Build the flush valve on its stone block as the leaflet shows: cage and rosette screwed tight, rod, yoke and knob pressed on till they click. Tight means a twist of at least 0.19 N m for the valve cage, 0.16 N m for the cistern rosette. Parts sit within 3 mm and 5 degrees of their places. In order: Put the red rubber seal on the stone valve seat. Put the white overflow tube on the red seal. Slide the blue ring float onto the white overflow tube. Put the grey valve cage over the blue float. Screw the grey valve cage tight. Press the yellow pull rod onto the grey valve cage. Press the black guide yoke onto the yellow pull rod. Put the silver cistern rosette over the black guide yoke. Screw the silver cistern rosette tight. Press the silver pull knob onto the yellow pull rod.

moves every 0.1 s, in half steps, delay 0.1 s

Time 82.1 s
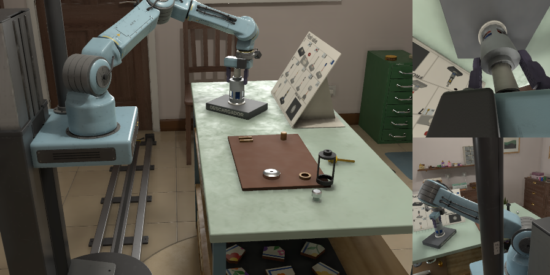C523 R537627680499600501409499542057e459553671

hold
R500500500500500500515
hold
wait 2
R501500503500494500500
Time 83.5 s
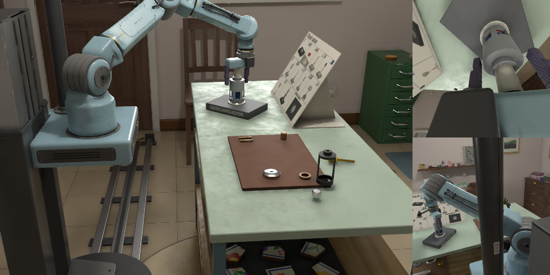C523 R537627688499600500419500441072e464547665

R476500518501392498500
R473500513500392500500
R470500508500392500500
R470500501500394500500
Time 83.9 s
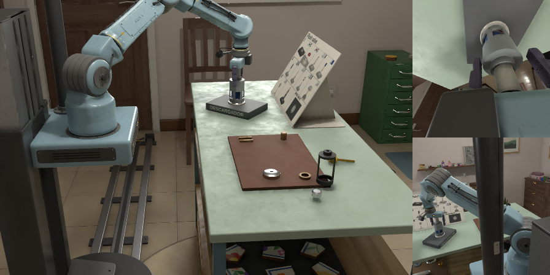C523 R532627691499600500486500401072e464541661

R471498493502392501500
R472498489502392501500
R474498483500392500500e503468470
R477500478500392500500
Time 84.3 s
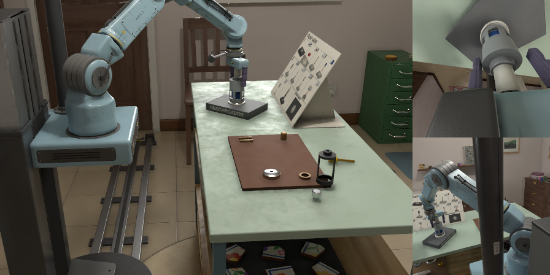C523 R526627690499600500563501422072e465533654

R484500476500394500500
R491500470502392501500
R495498469502392501500
R501498469502392501500
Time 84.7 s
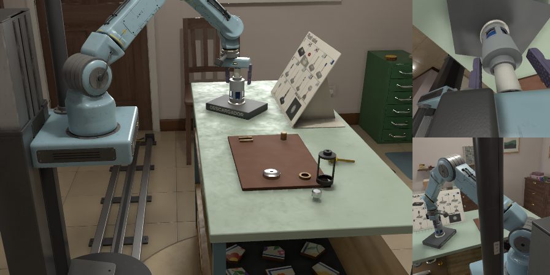C523 R523627684499600500600501492072e470528644

R508500473501394498500
R513500473501392498500e525494460
R518500476502392501500e529500461
R522500482502400501500
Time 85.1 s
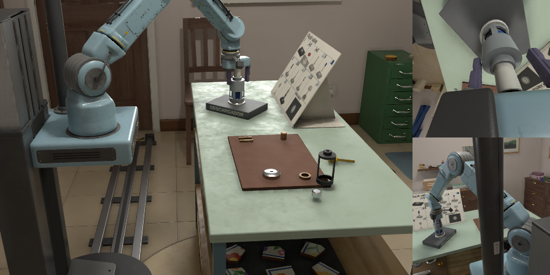C523 R525627678500600500575500566072e476527635

R521500488500420500500
R513500493500448500500
R504500501500486500500
R499500504500514500500
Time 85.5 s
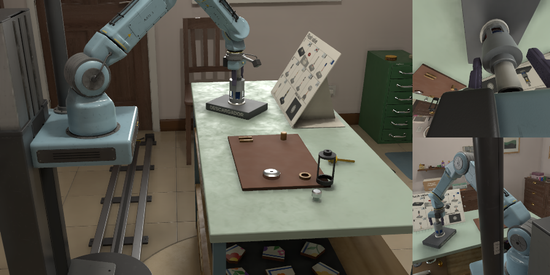C523 R528627676500600500533500594072e480528631

R496500505500516500500
hold
hold
hold
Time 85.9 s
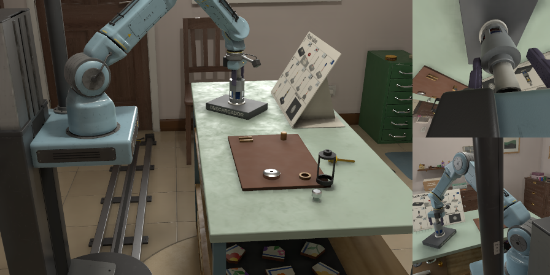C523 R528627676500600500541500591072e479528632

R500500500500502500477
hold
hold
hold
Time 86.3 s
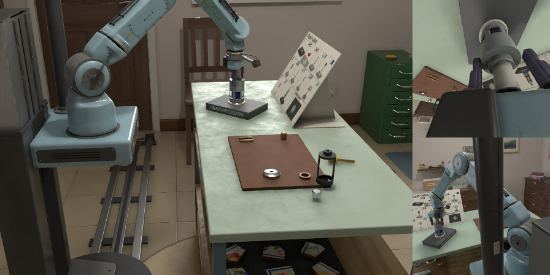C523 R528627676500600500542500591058e479528632

hold
hold
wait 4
R495500503500518500500
R490500505500540500500
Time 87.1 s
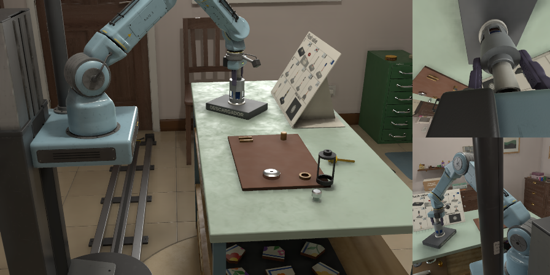C523 R528627676500600500543500590057e478528632

R486500510500566500500
R483500516499588502500
R485502522499600502500
R488502526497604501500e469506547
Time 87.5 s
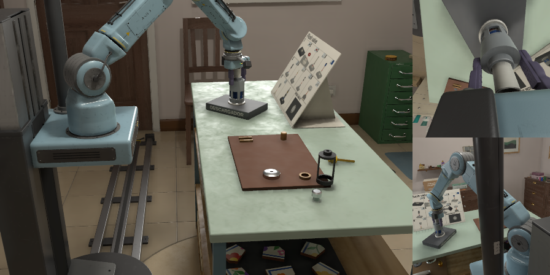C523 R525627679500600500584500555057e474527638

R494502527497606501500e468512551
R499502529499606502500
R506502529499608502500
R510502528499606502500
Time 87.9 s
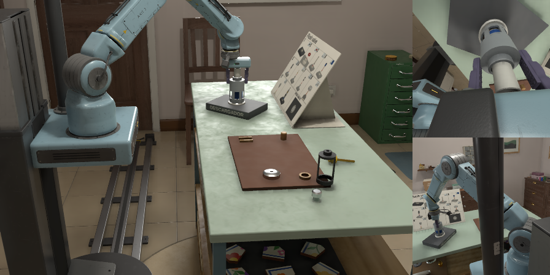C523 R524627684500600500598500478057e467530648

R515502526499606502500
R520502523500608500500
R524504516500604500500
R527504513500604500500e493536537
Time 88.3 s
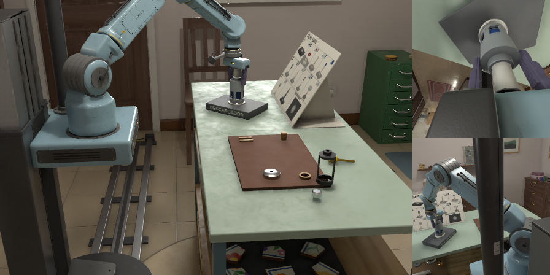C523 R527627689499600500551500414057e465536656

R529504507500604500500
R531504501498608499500
R531504495498606499500
R529504488498606499500
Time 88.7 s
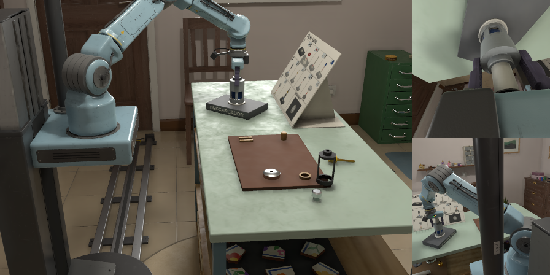C523 R532627690499600500474500403057e464543662

R526504483498604499500
R524504478496604499500
R518504476496600499500e491530522
R512504474498592499500e489526522
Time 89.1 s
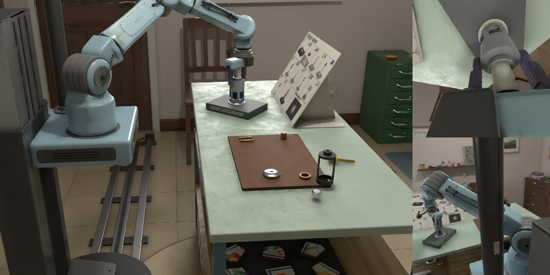C523 R536627687499600501414500450057e463548666

R508504475498582499500
R505504476497572501500
R502504480497558501500
R501504484497546501500
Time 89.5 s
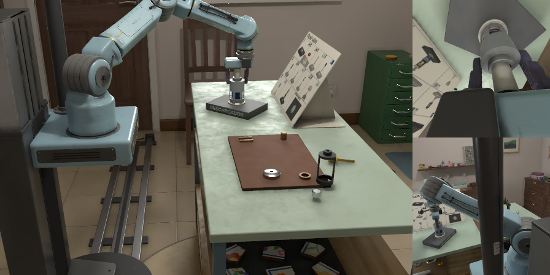C523 R538627683500600501400500506057e461552670

R500504487497534501500
R499504489497522501500
R500504492497512501500
hold
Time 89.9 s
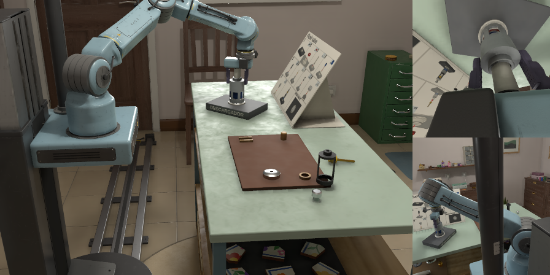C523 R537627682500600501404500528057e460553671

R502504494500502500500
hold
hold
hold
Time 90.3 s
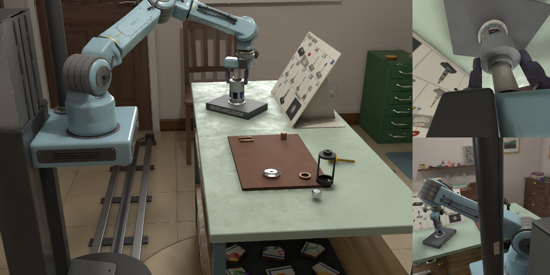C523 R537627682500600501404500529057e460553671

hold
R500500500500500500500
hold
R500500500500500500490
hold
R501500498500500500515
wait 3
R500500500
hold
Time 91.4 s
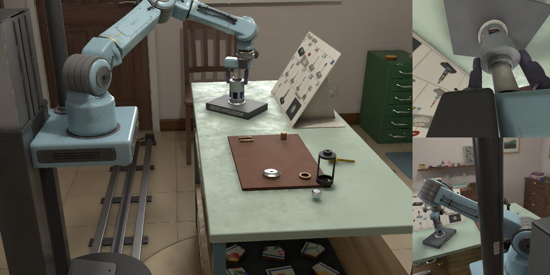C523 R537627682500600501404500529057e460552671

hold
hold
hold
hold
R503488497
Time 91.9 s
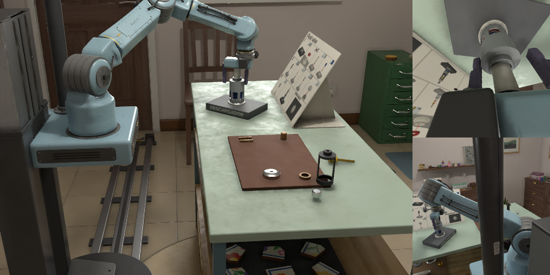C523 R537627682500600501404500529072e460553671

R506474494
R506450494
R503432499
R500426500
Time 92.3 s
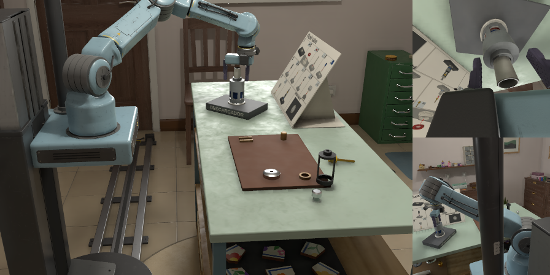C523 R538619681500600501404500529072e460547668

R501438496
R512456483498506499500
R521468465499512497500
R532484439499518496500
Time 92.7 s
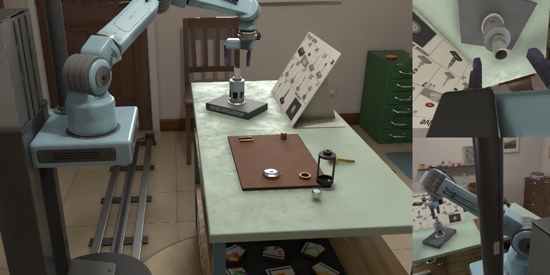C523 R540607678500600500405500532072e460543664

R543494417500524494500
R550504407502526494500
R550510407502526494500e539510476
R551514403502528494500e543516478
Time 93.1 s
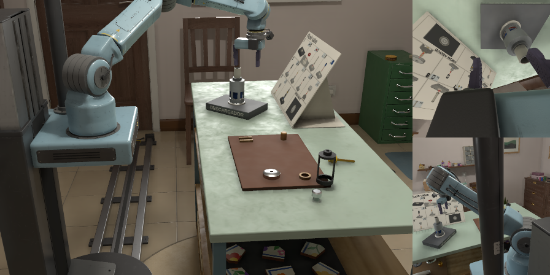C523 R549606660504600501412504547072e467542659

R551516405502528494500
R550518407502528494500
R547520408502528492500
R549522409504526493500
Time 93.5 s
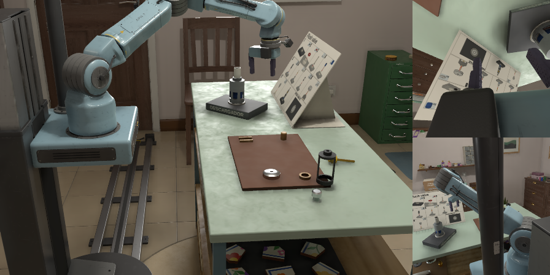C523 R560610640509600501424506565072e477546653

R551522405504526493500
R550520407504528495500
R547520408504528495500
R550522407504526493500
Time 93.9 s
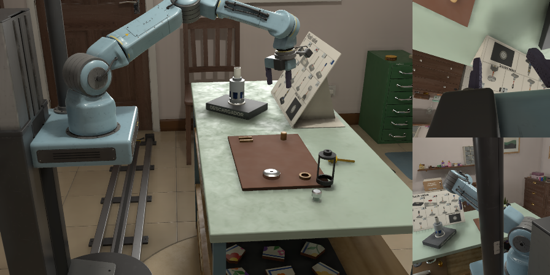C523 R571615620513599501440507579072e489551642

R549524404504526493500
R547524408504526493500e547538443
R549524409504526493500e546544439
R549526409506526494500
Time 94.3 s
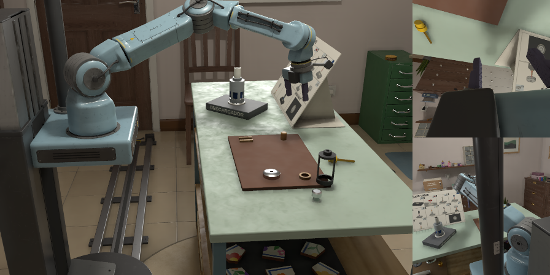C523 R581620599518598501457507590072e499559629

R547528408506526494500
R547532408506526494500
R548534412506526494500
R546538412506524494500
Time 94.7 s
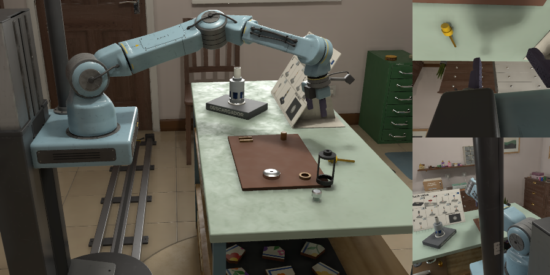C523 R592626580522597502476504597072e508569611

R544540417506522494500
R535542435504518493500
R524542455504512495500
R515534478503506497500
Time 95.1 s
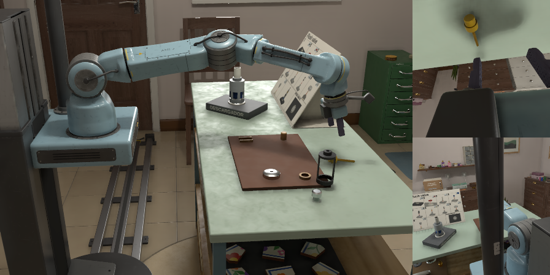C523 R600635563526596502491501600072e512580594

R507524490
R503512499
hold
R500500500500502500500
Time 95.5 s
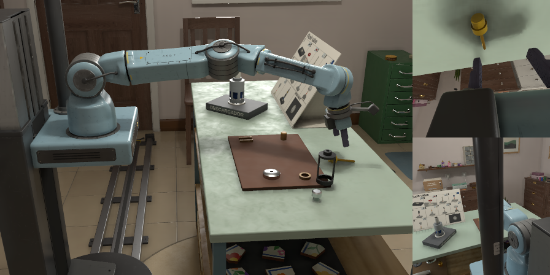C523 R601639561527596502493500600072e513582592

hold
R500500500
hold
hold
R498520499498500499460
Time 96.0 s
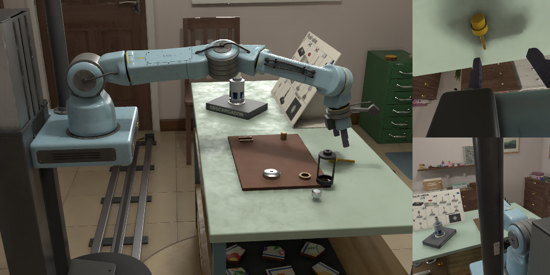C523 R601639561527596502494500600072e513582592

R496540499498502499460
R497554501500502500460
R500552500500502500466
R499542502
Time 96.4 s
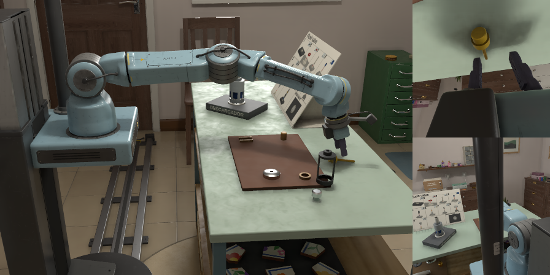C523 R601649561527596501495500600031e513588593

R500526506
R500512506
hold
hold
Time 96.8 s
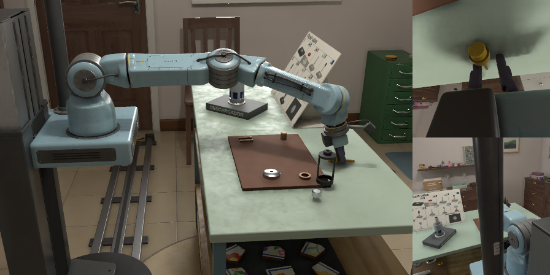C523 R601653562527596501495500600024e513590593

hold
R500500500500500500476
hold
hold
hold
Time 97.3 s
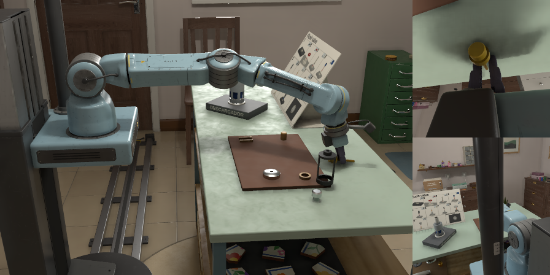C523 R601653562527596501495500600006e513590593

hold
hold
hold
hold
R500480500
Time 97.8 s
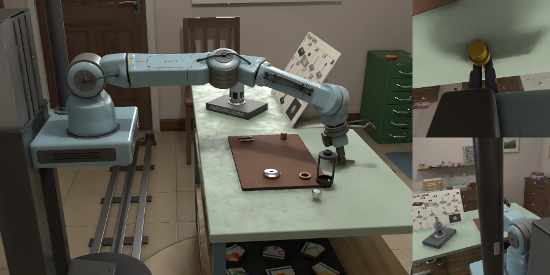C523 R601653562527596501495500600006e513590593

R497458501502498501500e500480506
R489434515506492502500
R477426533513484506500
R462424555520472508500
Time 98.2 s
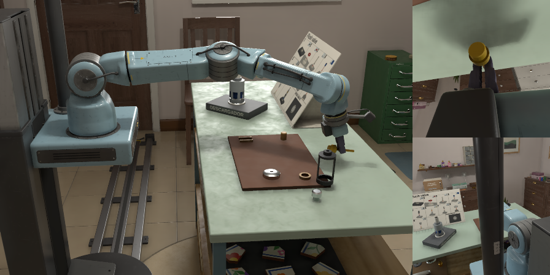C523 R599641565526596507489496599006e512581596

R450432568529462509500
R443442581535458509500
R438448585538456506500
R434454591541456502500
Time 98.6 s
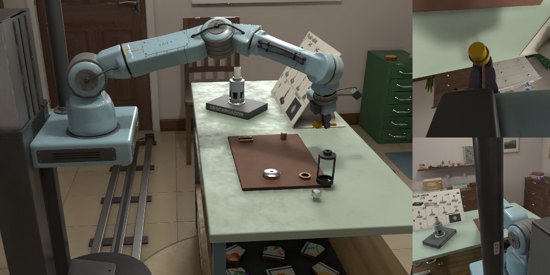C523 R587628581515592535462473588006e509565601

R433456594544454499500
R432460592545454495500e480446502
R432462590548458494500
R434464591549460490500
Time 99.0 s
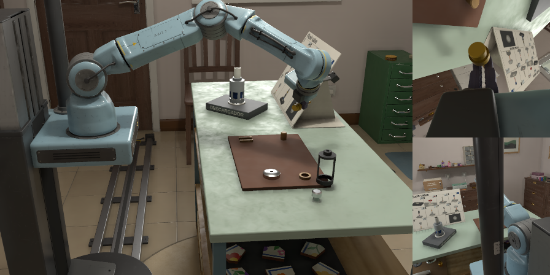C523 R572619601502575566436450559006e504552603

R432464590551462484500
R430464591554466481500
R432464590554468481500
R435464589555472477500
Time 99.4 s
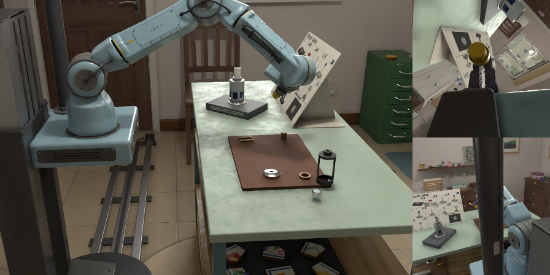C523 R558611620490546588419445519006e500543599

R433464586556478475500
R431462587558482474500
R434464584558486474500e498494487
R435466582557490472500
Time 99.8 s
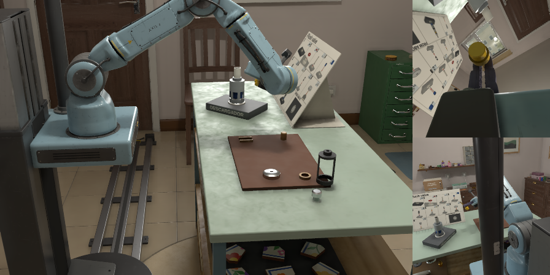C523 R544604639482509598409461487006e498539596

R434466584559494472500
R438468577556498474500
R442472572554502475500
R453478559546504481500
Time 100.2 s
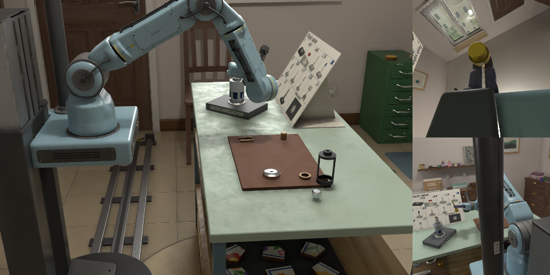C523 R530597656479473594404488475006e500542593

R464486543534504485500
R479496527521504492500
R487504515512502495500
hold
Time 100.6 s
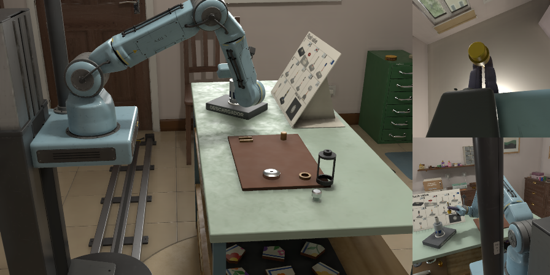C523 R525596662479458588403500477006e503547592

hold
hold
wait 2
R504500514
R508500528
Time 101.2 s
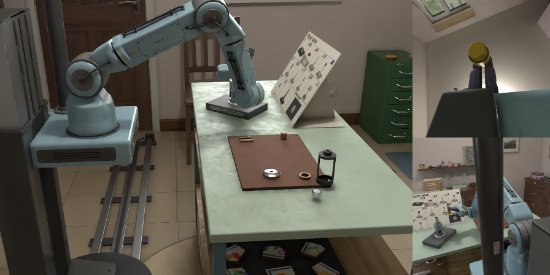C523 R525596662479458588403500477006e503548593

R510500536
R511500533
R508500534
R511500533
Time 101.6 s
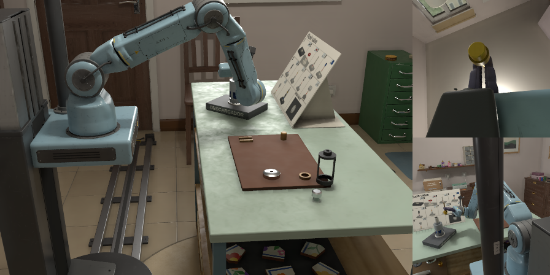C523 R527596671478458588403500476006e503549599

R510500535
R510500535
R508502534
R511502533
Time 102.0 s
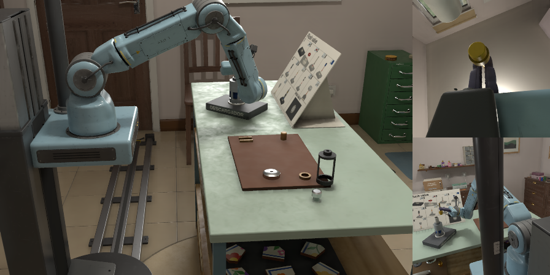C523 R529596677478458588403500476006e503551605

R511506533
R508510528
R505518516
R503520505
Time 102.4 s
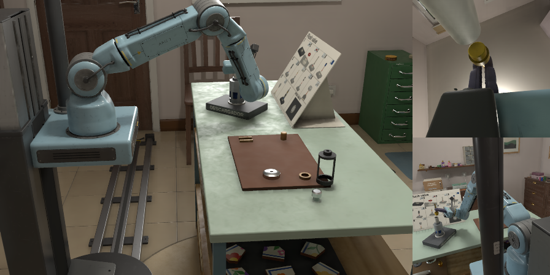C523 R531598684478458588403500476006e504554609

R500512500500502500500
hold
hold
hold
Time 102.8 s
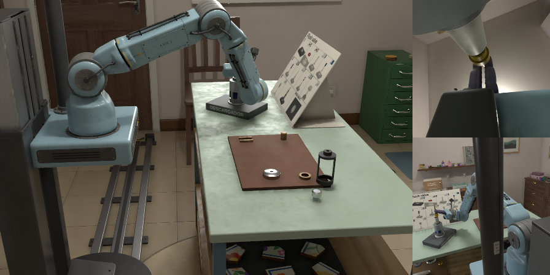C523 R531600684479458588403500477006e504555609

hold
R500502500
R500504500
R499508502
R500508500
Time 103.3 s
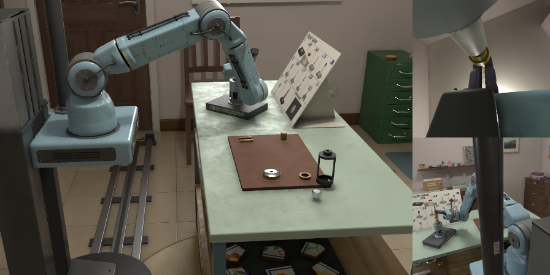C523 R531601684479458588403500477006e505556610

R500510500
R500500500
hold
hold
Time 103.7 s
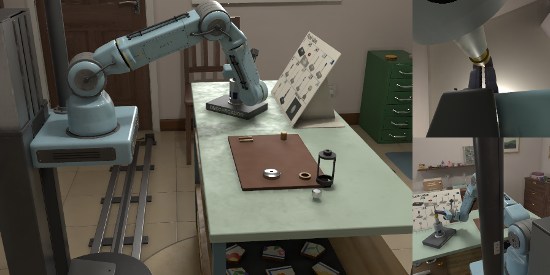C523 R531601684479458588403500477006e505556610

hold
hold
hold
hold
R500502500
hold
R500504500
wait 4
R502504501
hold
R499504497
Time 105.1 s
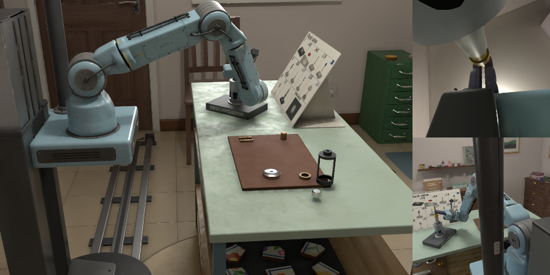C523 R531602684479458588403500477006e505557610

R499500497
R501500498
R502502501
R502504501
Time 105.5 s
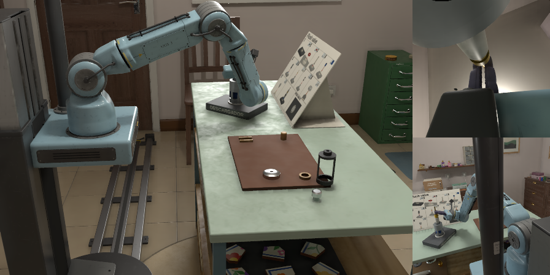C523 R531602684479458588403500477006e505557610

hold
R500504500
hold
R500504500
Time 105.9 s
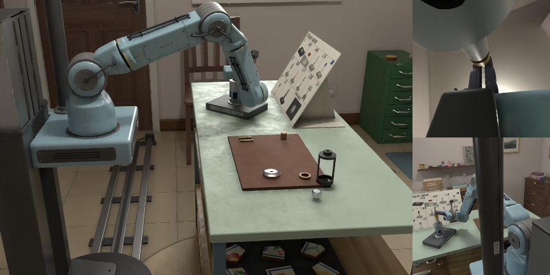C523 R531603684479458588403500477006e505558610

hold
R501504498
R501504498
R500504500
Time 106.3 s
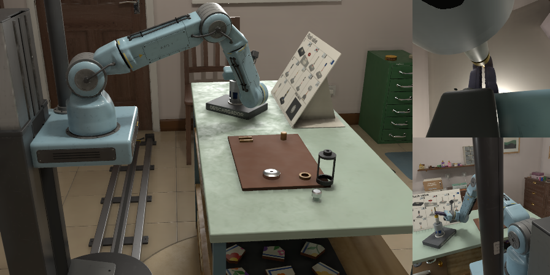C523 R531603684479458588403500477006e505558610

R500504500
hold
R501506498
R501506498500500500500
hold
